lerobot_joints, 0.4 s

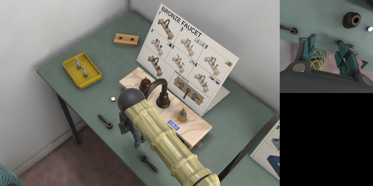R joints 170 76 17 137 -75 -84 80, 465 -377 110, 1 1 -100, -50 -87 -1, 65. Torso joints 497. Camera -13 -563 1129, 54 18 -82, 29 -96 -1
{"j1.pos": 170.2, "j2.pos": 75.5, "j3.pos": 17.1, "j4.pos": 137.4, "j5.pos": -75.2, "j6.pos": -83.5, "j7.pos": 79.9, "grip.pos": 58, "t1.pos": 496.8}

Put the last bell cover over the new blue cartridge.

{"j1.pos": 168.6, "j2.pos": 89.1, "j3.pos": 22.0, "j4.pos": 132.4, "j5.pos": -82.2, "j6.pos": -96.9, "j7.pos": 73.1, "grip.pos": 58, "t1.pos": 496.9}
